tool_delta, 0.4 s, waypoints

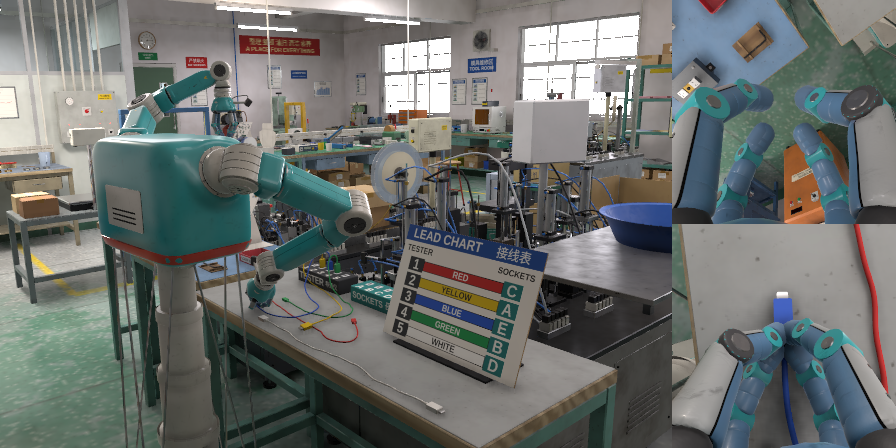R -258 603 1714, -31 70 64, 86 49 -13, 1, tips 0 -5 124, 7 0 125, 0 9 121, -9 0 121. L -389 117 2093, 1 100 -1, 71 -1 -71, 24, tips 0 19 123, 19 0 123, 0 -19 123, -19 0 123. Base. Camera 628, 0 21 98, 100 2 0

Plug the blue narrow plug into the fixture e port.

R531469457500500500499t500508496i488500494m500495497r505500497 L500500500500500500499t500500500i500500500m500500500r500500500 B500500500
